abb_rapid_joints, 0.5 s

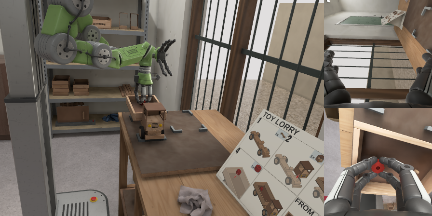R joints -39 -22 87 30 40 -121 154, 397 44 919, -3 -6 -100, 28 -96 5, 3, tips 20 -8 145, 18 11 145, -18 8 145, -18 -9 145. L joints 32 20 18 59 137 -128 -37, 591 223 1109, 33 -94 0, 0 0 -100, 126, tips 18 97 130, 18 -97 132, -18 -98 131, -18 98 132. Torso joints 790. Base. Camera 136 -1144 1364, 28 89 -36, 96 -27 8
T_ROB_R: MoveAbsJ [-38.5,-22.4,87.2,30.0,40.0,-121.5,153.9], vmax, fine, tool0;
T_ROB_R: g_MoveTo 2.9;
T_ROB_R: Set_thumb [20.1,-8.3,145.0];
T_ROB_R: Set_index [18.4,10.6,145.3];
T_ROB_R: Set_middle [-18.4,8.4,144.8];
T_ROB_R: Set_ring [-18.4,-9.5,145.2];
T_ROB_L: MoveAbsJ [31.5,20.3,17.8,59.0,137.4,-127.8,-37.1], vmax, fine, tool0;
T_ROB_L: g_MoveTo 126.1;
T_ROB_L: Set_thumb [18.3,97.3,130.3];
T_ROB_L: Set_index [18.4,-96.6,132.2];
T_ROB_L: Set_middle [-18.4,-98.0,131.5];
T_ROB_L: Set_ring [-18.4,97.8,131.8];
Set_torso [789.9];
Set_base [0.0,0.0,0.0];

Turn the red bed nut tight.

T_ROB_R: MoveAbsJ [-39.2,-23.9,82.9,41.6,41.5,-126.6,106.0], vmax, fine, tool0;
T_ROB_R: g_MoveTo 17.8;
T_ROB_R: Set_thumb [18.2,-16.8,146.8];
T_ROB_R: Set_index [18.4,17.5,146.8];
T_ROB_R: Set_middle [-18.4,17.6,146.8];
T_ROB_R: Set_ring [-18.4,-16.6,146.4];
T_ROB_L: MoveAbsJ [31.5,19.8,19.4,57.9,137.4,-127.8,-37.1], vmax, fine, tool0;
T_ROB_L: Set_index [18.4,-97.0,131.5];
T_ROB_L: Set_middle [-18.4,-97.3,131.4];
T_ROB_L: Set_ring [-18.4,97.8,131.9];
Set_torso [787.6];
Set_base [0.0,0.1,0.0];
